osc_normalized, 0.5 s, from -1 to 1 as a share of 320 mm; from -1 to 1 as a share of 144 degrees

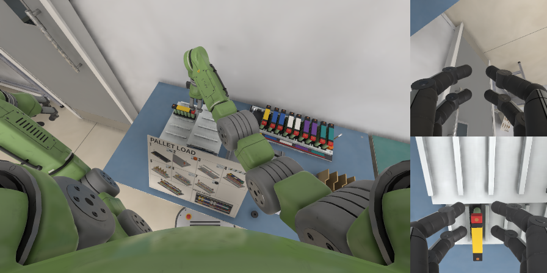R 615 29 170, 0 0 -100, -95 31 0, 32, tips 18 -24 146, 18 24 146, -18 24 146, -18 -24 146. L 399 517 383, 38 32 -87, -65 76 0, 17, tips 18 16 146, 18 -17 147, -18 -17 146, -18 16 146. Base. Head 0 62. Camera 98 -2 814, 47 0 -88, 0 -100 0

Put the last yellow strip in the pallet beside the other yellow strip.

[0.006, 0.013, -0.003, -0.001, 0.001, 0.000, 0.48, 0.000, 0.000, 0.000, 0.000, 0.000, 0.000, 0.000, 0.000, 0.000, 0.000, 0.000, 0.000, 0.006, 0.015, -0.008, -0.002, 0.000, 0.000, 0.73, 0.000, 0.000, 0.000, 0.000, 0.000, 0.000, 0.000, 0.000, 0.000, 0.000, 0.000, 0.000, 0.087, 0.242, -0.002, 0.000, 0.000]
